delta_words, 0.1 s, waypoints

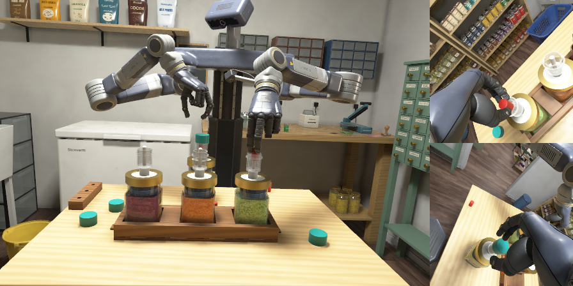R -57 95 935, 0 100 0, 98 0 -21, 39, tips 15 20 124, 24 74 125, 6 74 125, -10 40 66, -21 39 60. L 106 143 701, 0 100 0, 20 0 98, 13, tips 16 -30 125, 24 -57 126, 7 -59 125, -10 -43 56, -22 -42 51. Base. Camera 1187, 1 19 98, 100 -5 0

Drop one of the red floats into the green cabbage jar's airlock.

R right 10 down 5 away 5 close 1t500501500i500500500m500501500r499500500l500500500 L right 0 close 12t501494499i499504499m500503499r500501500l501501501 B500500500
